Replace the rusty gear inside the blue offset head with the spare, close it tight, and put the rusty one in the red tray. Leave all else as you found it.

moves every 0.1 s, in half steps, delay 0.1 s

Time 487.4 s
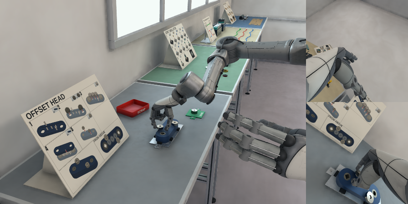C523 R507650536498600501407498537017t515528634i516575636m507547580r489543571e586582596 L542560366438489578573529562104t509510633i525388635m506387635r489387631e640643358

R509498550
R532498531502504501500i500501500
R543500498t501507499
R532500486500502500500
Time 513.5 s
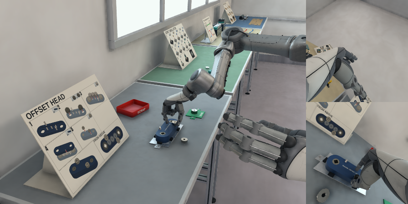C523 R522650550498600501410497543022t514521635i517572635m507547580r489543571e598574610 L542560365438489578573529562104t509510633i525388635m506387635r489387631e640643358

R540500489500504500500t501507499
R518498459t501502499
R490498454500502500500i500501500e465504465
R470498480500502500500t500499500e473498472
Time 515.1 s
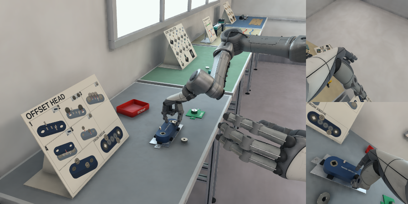C523 R522650549498600501414498550022t514522635i516574635m507547580r489543571e595574607 L542560366438489578573529562104t509510633i525388635m506387635r489387631e640643358

R539500486500502500500t501507499i500501500
R515500460500504500500
R486498454500504500500t500501500
R468498480500502500500t500499500i501496500e476500474
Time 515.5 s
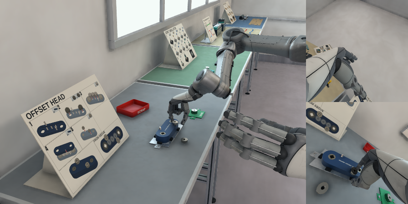C523 R527650547498600501415497553019t515528634i515580636m507547580r489543571e594576606 L542559366438489578573529562104t509510633i525388635m506387635r489387631e640643358

R466498517500502500500i501493499e496492495
R491496546i500498500e513490517
R520498547499502502500
R537498520499504502500t501506499
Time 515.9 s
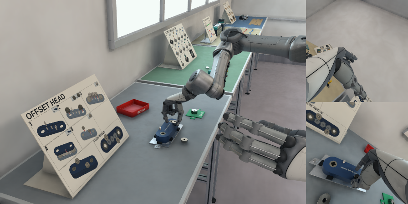C523 R522650549498600501416498554022t514522635i517574635m507547580r489543571e594574606 L542560366438489578573529562104t509510633i525388635m506387635r489387631e640643358

R536498482500504500500t501507499
R514500457t501503500
R485500456500502500500t500501500
R467498485500502500500t500499500i501495499
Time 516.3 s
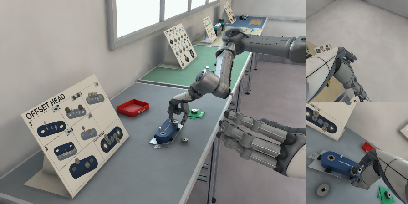C523 R527650547497600501417497556018t515528634i515580636m507547580r489543571e593576605 L542559366438489578573529562104t509510633i525388635m506387635r489387631e640643357

R469498521500502500500i501494499e496492495
R494498545500504500500
R521498546i499500500
R538500518t501506500
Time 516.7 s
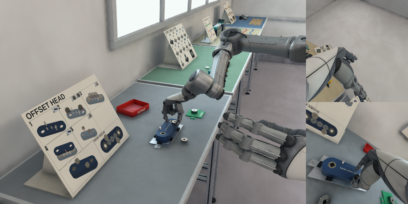C523 R522650549498600501418498558022t514522635i517574635m507547580r489543571e593575605 L542559366438489578573529562104t509510633i525388635m506387635r489387631e640643358

R536500482500502500500t501507499
R512498458500504500500
R483498455t500501500
R465498484500502500500t500499500i501496499e478500475
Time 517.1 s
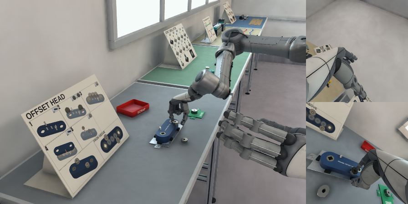C523 R527650548498600502420497560018t515528634i515578636m507547580r489543571e594576606 L542559366438489578573529562104t509510633i525388635m506387635r489387631e640643358

R468498522i502493499e494494494
R495496546499504502500t500499500i501498500e516494519
R524496545e526494530
R538500518500502500500
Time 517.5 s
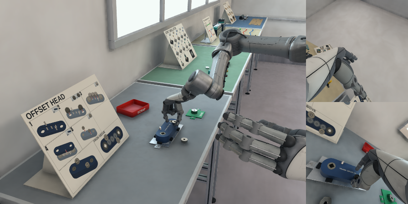C523 R522650549498600501421497561022t514522635i517574635m507547580r489543571e593575605 L542559366438489578573529562104t509510633i525388635m506387635r489387631e640643358

R539500486500502500500t501507499
R524500480
R510498492t500501500
hold
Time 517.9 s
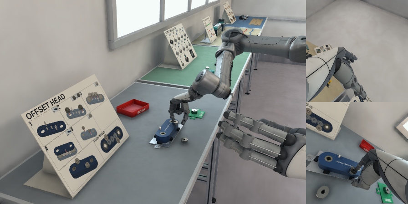C523 R528650550497600502422497562017t515528634i516575636m507547580r489543571e595576607 L542559366438489578573529562104t509510633i525388635m506387635r489387631e640643358

hold
R490498478
R476498462500498500500i500497499
R464498483e478496475
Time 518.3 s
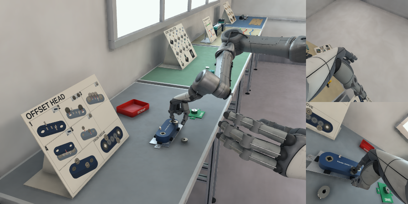C523 R528650548498600502422497563018t515528634i516578636m507547580r489543571e593576605 L542559366438489578573529562104t509510633i525388635m506387635r489387631e640643358

R465498519500496500500i501492499
R492498544i500498500
R522498548499498502500
R538498523i500501500
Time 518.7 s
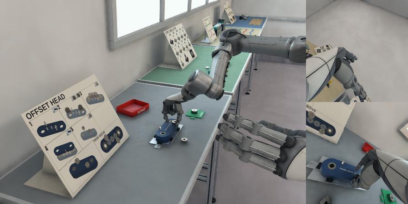C523 R522649550498600501421498561022t514521635i517573635m507547580r489543571e594575607 L542560366438489578573529562104t509510633i525388635m506387635r489387631e640643358

R537500485500498500500t501507499
R513500459500496500500e480500479
R486498454t500501500
R469498481500498500500t500499501
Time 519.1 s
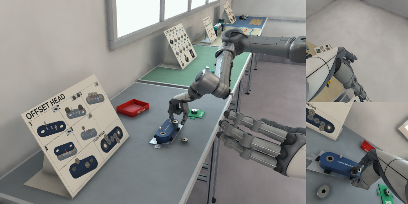C523 R527650549497600501420497560018t515528634i516578636m507547580r489543571e594575606 L542559367438489578573529562104t509510633i525388635m506387635r489387631e640643358

R467498520500498500500t500499500i501494499
R489498545500498500500i500498500
R518498548500498500500
R538498523499498502500
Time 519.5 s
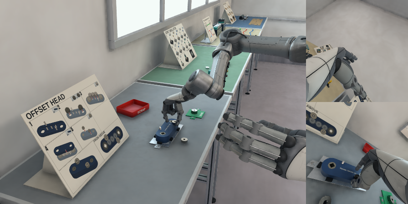C523 R522649549498600501419498558022t514522635i517574635m507547580r489543571e593575605 L542559366438489578573529562104t509510633i525388635m506387635r489387631e640643358

R539500486499496502500t501508499i499500500e506500506
R515500460e479496478
R489498453t500501500e466504463
R468498480501498498500i501496500e478504475
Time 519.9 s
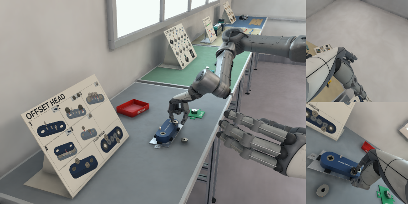C523 R527650547497600501418497557018t515528634i515579636m507547580r489543571e593575605 L542559366438489578573529562104t509510633i525388635m506387635r489387631e640643358

R465498516500496500500i502493499e496500495
R489498545i501497500e518496520
R519498549499498502500i500499500e530494535
R538500526500498500500i500501500 Le497502493
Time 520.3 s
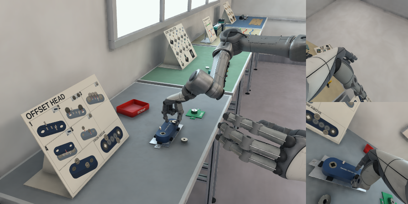C523 R521649549498600501417497555021t514523634i517573635m507547580r489543571e593575605 L542559366438489578573529562104t509510633i525388635m506387635r489387631e640643359

R538498488500496500500t501507500
R515496460
R490500454500498500500t500501500
R468498480t500499500
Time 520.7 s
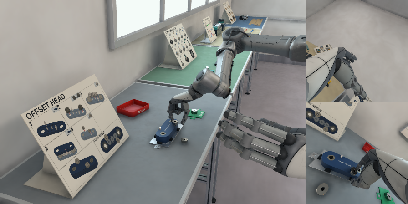C523 R527649549497600502416497554018t515528634i516578636m507547580r489543571e595574607 L542559366438489578573529562104t509510633i525388635m506387635r489387631e640643358

R465498516500498500500i500493499
R487498544500498500500i500498500
R517498550500496500500
R536498526t501505499e523494523
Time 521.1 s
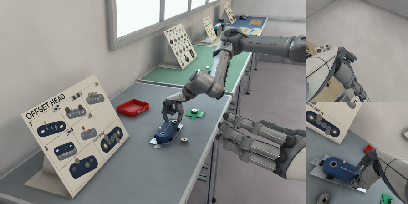C523 R521649549498600502415497552022t514522635i516574635m507547580r489543571e594575606 L542560366438489578573529562104t509510633i525388635m506387635r489387631e640643358

R540500489499498502500t501508499e506498506 Le498500499
R518500459t501503500e483504482
R491500453500498500500t500501500
R469494479498496499500t500499500
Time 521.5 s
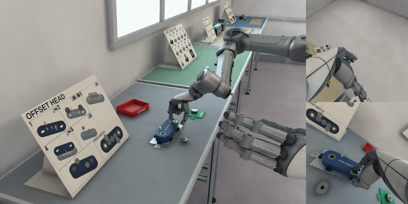C523 R527650547497600502414497551019t515528634i516580636m507547580r489543571e594575606 L542559366438489578573529562104t509510633i525388635m506387635r489387631e640643358

R463496515i501493499
R486496543500498500500i500498500
R515498549e527490528
R535498528502498501500
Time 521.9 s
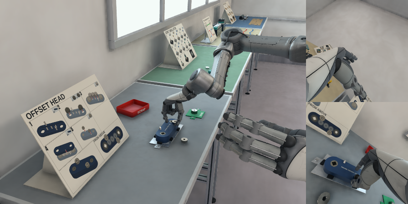C523 R521649549498600501413498549021t514522635i517574635m507547580r489543571e595575607 L542559366438489578573529562104t509510633i525388635m506387635r489387631e640643358

R540498489499496502500t501508499
R519500460t501503500
R491498453500498500500t500501500
R471498478t500499500i500496499e477500477
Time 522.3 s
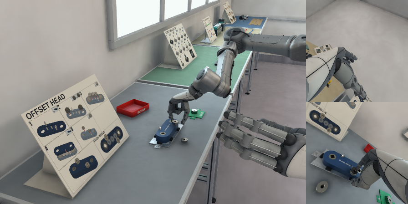C523 R527649547497600501412497548019t515528634i516580636m507547580r489543571e595575607 L542559366438489578573529562104t509510633i525388635m506387635r489387631e640643359

R465498516500498500500i500494499e492492493
R484496542500496500500
R510496548i500499500
R519502523
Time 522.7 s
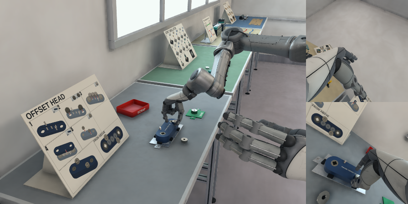C523 R522649550498600501411498546023t514520635i516574636m507547580r489543571e597574609 L542559366438489578573529562104t509510633i525388635m506387635r489387631e640643358

R512500484t501507499i500501500
R507500476t501505500
hold
Rt500501500
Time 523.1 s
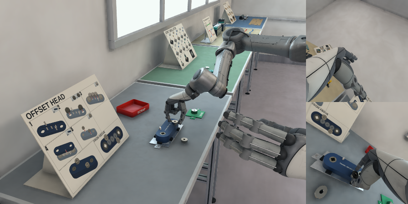C523 R524649549498600501411497546017t515527634i516574636m507547580r489543571e596575609 L542559366438489578573529562104t509510633i525388635m506387635r489387631e640643358

R503498502t500499500
hold
hold
Rt500502500i500497500
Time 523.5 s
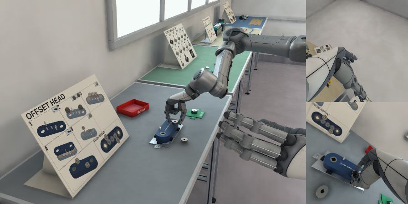C523 R524649549498600501411497546016t515528634i516575636m507547580r489543571e596575609 L542559366438489578573529562104t509510633i525388635m506387635r489387631e640643358

Rt501505500i500495500
Ri500495500
Rt500499500i500494500
Rt500499500i500494500
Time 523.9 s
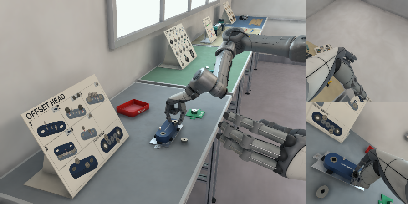C523 R524649549498600501411497546012t515530635i517570636m507547580r489543571e596575609 L542559366438489578573529562104t509510633i525388635m506387635r489387631e640643358

Rt500503499i500498499
Rt501510498i501494498m500500499r500500499
Rt502516496i502490496m500500496r500500497
Rt502517496i502487496
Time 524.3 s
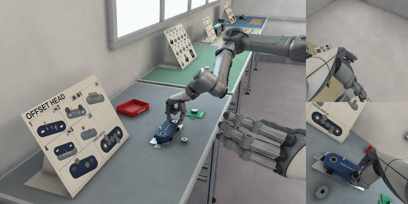C523 R524649549498600501411497546011t515530634i517568635m507547579r489543571e596575609 L542559366438489578573529562104t509510633i525388635m506387635r489387631e640643358

R502496501t501516496i502487496r500500497
R502494501t501515496m500500497r500500497
R502490501t501515496m500500497r500500497
R502488501t501515496m500500497r500501497
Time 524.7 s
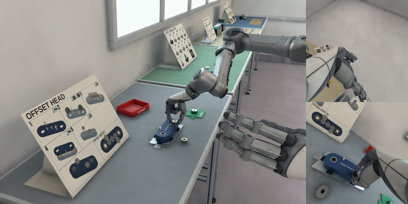C523 R524649549498600501411497546010t515531634i517568635m507547576r489543567e596574609 L542559366438489578573529562104t509510633i525388635m506387635r489387631e640643358

R502488501t501515496m500500497r500501497
R503488502t501515496m500500497r500501497
Rt501515496m500500497r500501497
Rt501515496m500500497
